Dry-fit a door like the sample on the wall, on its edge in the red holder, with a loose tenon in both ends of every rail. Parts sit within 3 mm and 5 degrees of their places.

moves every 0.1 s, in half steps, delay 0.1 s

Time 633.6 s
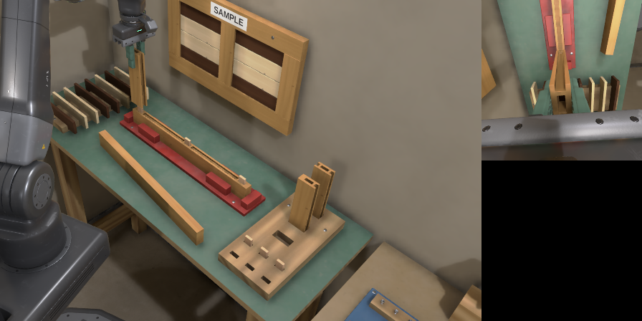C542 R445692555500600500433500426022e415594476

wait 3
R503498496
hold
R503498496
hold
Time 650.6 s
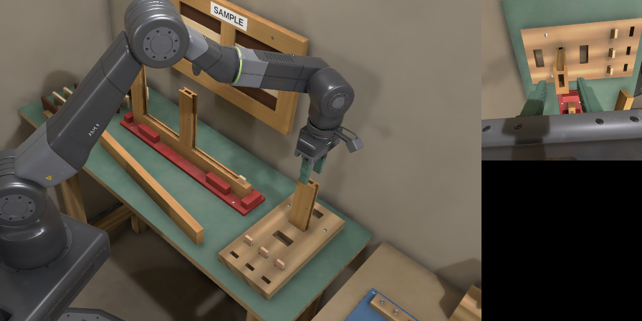C542 R562698454500600500433500426044e476607443

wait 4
R496498499
hold
hold
hold
R498518500
R498538500
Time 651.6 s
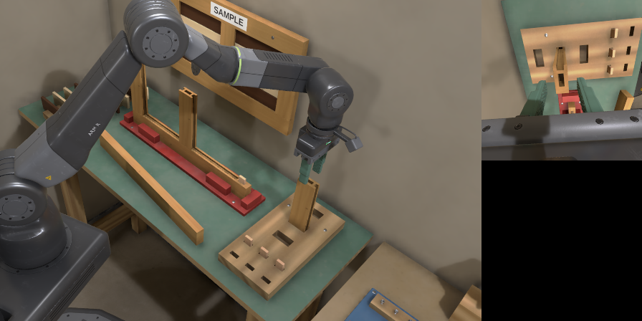C542 R562699454500600500433500426044e476607443

R498550500
R498550498
R498546498
R496538499500500498460
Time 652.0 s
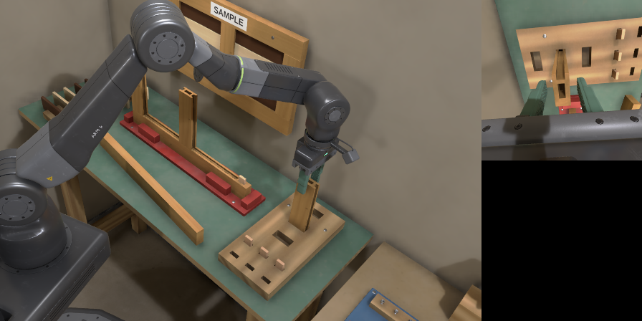C542 R562710454500600500433500426044e480610444

R496520499500500498460
R496506499500500500460
hold
R498498500500500500460
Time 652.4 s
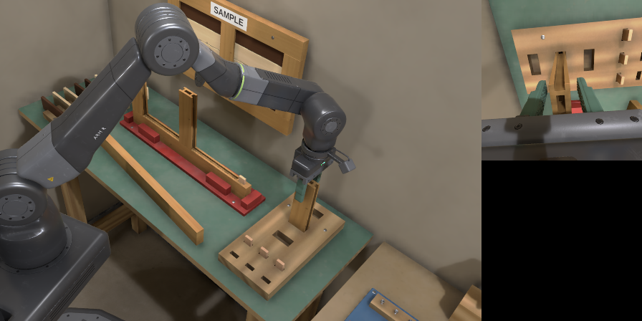C542 R562714454500600500433500426031e481611445

R498498500500500500478
hold
hold
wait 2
R498482498
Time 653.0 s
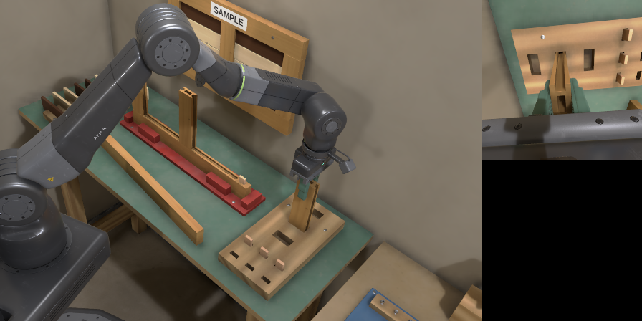C542 R562714454500600500433500426022e481611445

R496464497
R494448501500494500500
R491442505500484500500
R480444511500458500500
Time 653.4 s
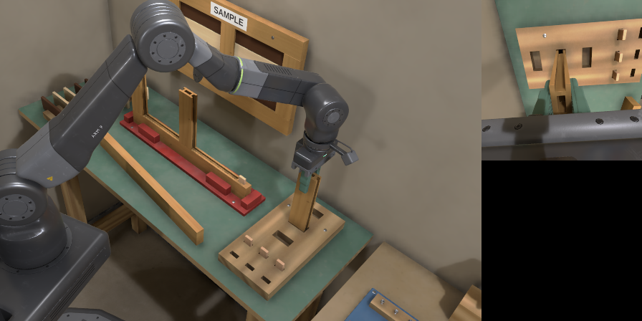C542 R561705455500600500437500423022e477608444

R471452517500436500500
R466462523500426500500
R466470525500422500500
R464478522500422500500
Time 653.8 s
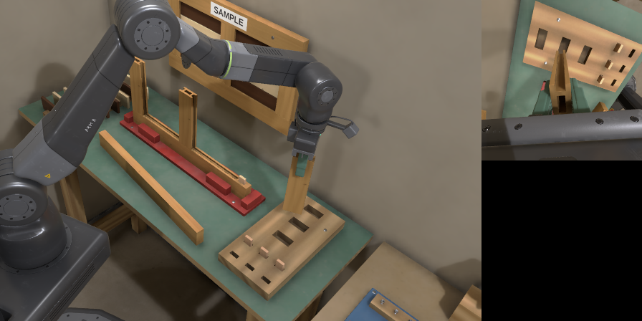C542 R556697459500600500476500403022e472604444

R466480521500422500500
R466482523500422500500
R466484523500424500500
R464486522500424502500
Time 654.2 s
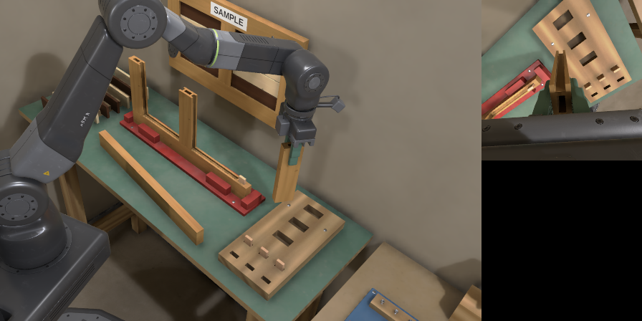C542 R548693464500600500540500408022e465598446

R466486523500422500500
R466488523502422500500
R464488522502422500500
R464488520500422500500
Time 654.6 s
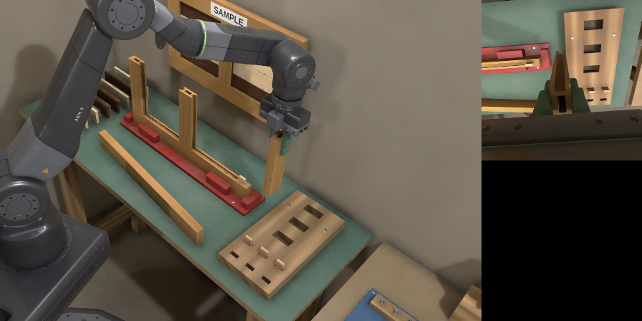C542 R541691470500600500584500445022e459595447

R466490523500422500500
R466490523500422500500
R466492523500424500500
R464492522500424500500
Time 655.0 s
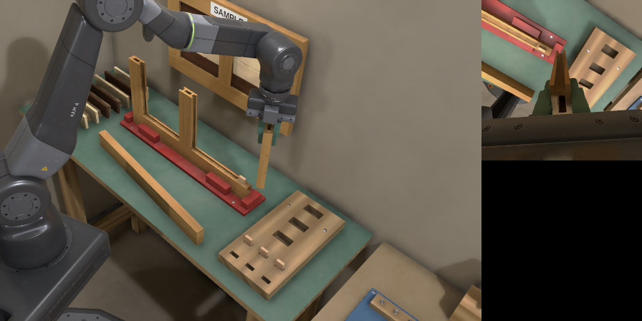C542 R534690475500600500600500500022e454593448

R464494522500422500500
R466498523500422500500
R466502521500424500500
R470510519502434500500
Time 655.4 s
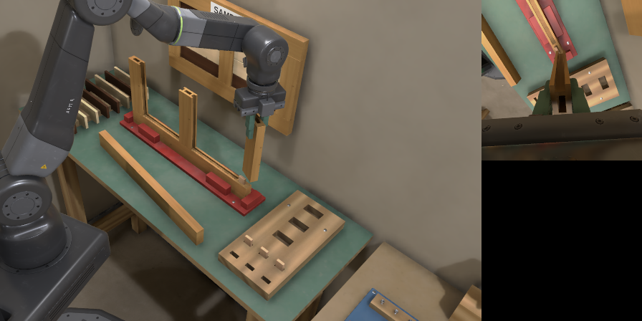C542 R528690480500600500584500554022e450591449

R475518514502446500500
R485514508500468500500
hold
hold
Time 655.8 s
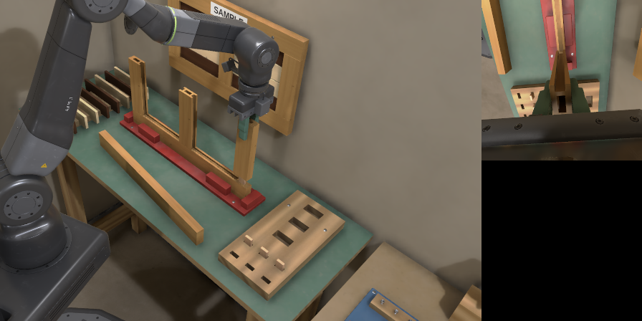C542 R524693482500600500567500574022e449591450

hold
R498502500
R500508500
R500512500
R498512498
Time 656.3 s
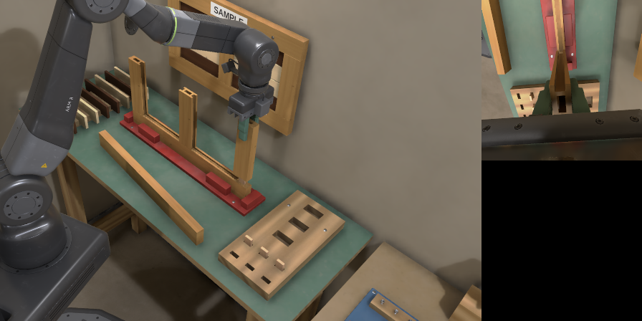C542 R525694482500600500568500574022e450592450

R496516499
R496520499
R496520499
R498516498
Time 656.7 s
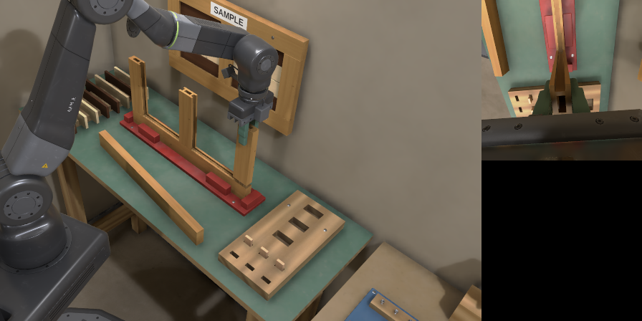C542 R525698482500600500568500574022e451592451

hold
hold
R498502500500500500522
hold
hold
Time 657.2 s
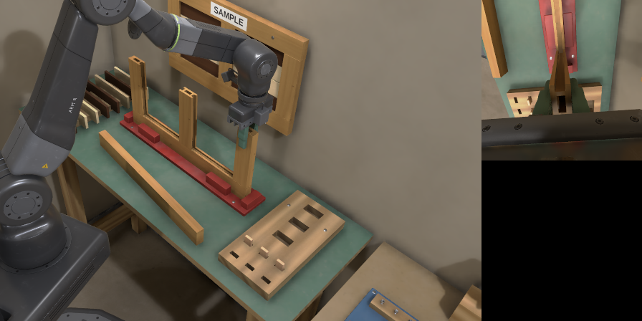C542 R525699482500600500568500574022e452593451

hold
hold
hold
hold
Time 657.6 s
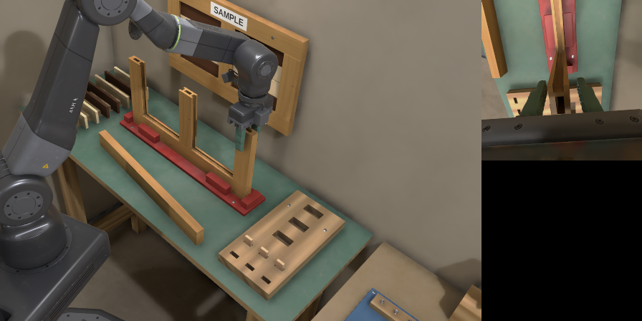C542 R525700482499600500568500574044e452593452

hold
hold
R496474499
R496446499500500498484
R492420501
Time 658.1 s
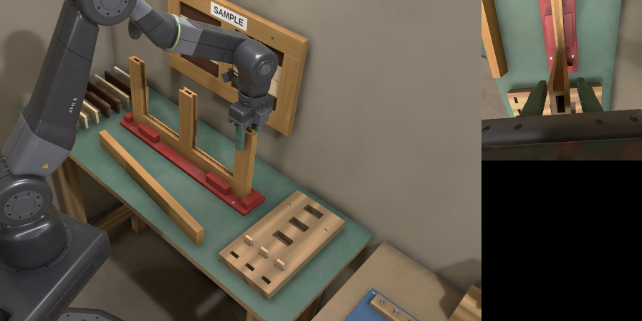C542 R525697482500600500568500574044e450591450

R483408505
R456418519
R427440535
R409468546
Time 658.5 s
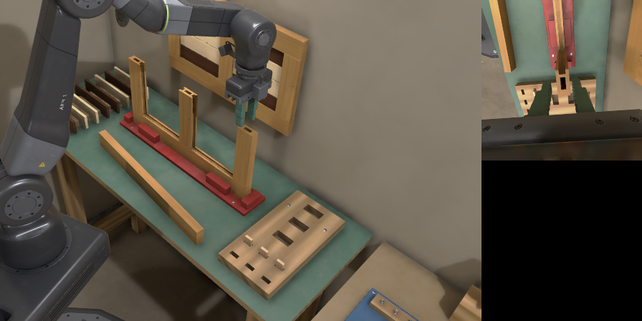C542 R519680485501600500568499574028e439586446

R403490547
R403504547
R403510547
R403514549
